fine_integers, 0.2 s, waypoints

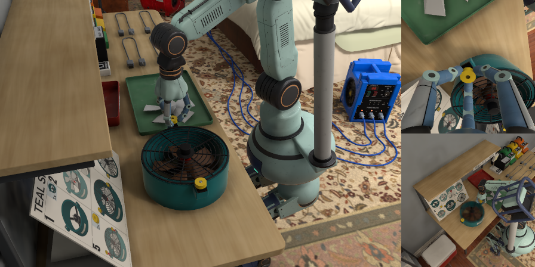R 364 97 123, 0 -1 -100, -52 85 -1, 24, tips 0 -20 146, 17 9 147, -17 10 146. Base. Camera 529 974 772, -22 -75 -62, -96 27 1
36375,9732,12270,8554,-30190,119,2358,0,-2007,14635,1673,944,14652,-1724,1031,14635,0,0,0

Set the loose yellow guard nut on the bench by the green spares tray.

36375,9730,12407,15921,-27064,120,867,0,-1025,14203,463,232,14012,-549,402,14045,-14,16,-1
